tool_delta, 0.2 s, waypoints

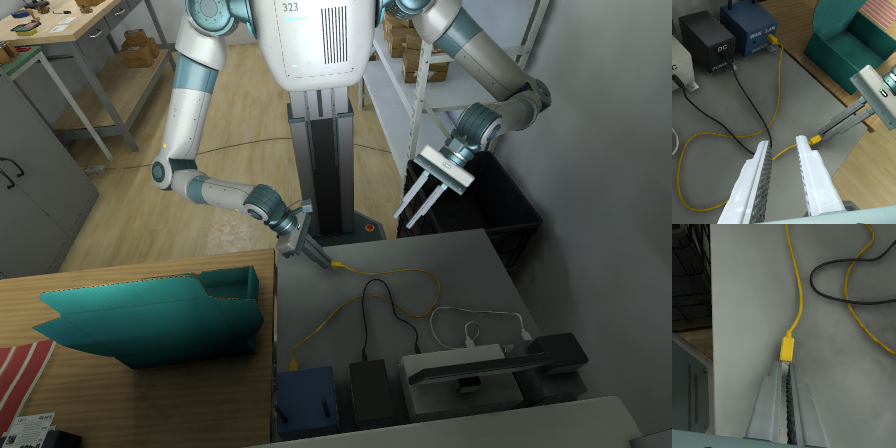R -66 762 539, 52 85 -9, -17 0 -99, 7. L 134 578 530, -59 71 -37, -77 -38 51, 28. Base. Camera 788, -4 74 67, 100 5 0

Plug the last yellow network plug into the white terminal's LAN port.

R526504475497506489493 L499499508 B500500500
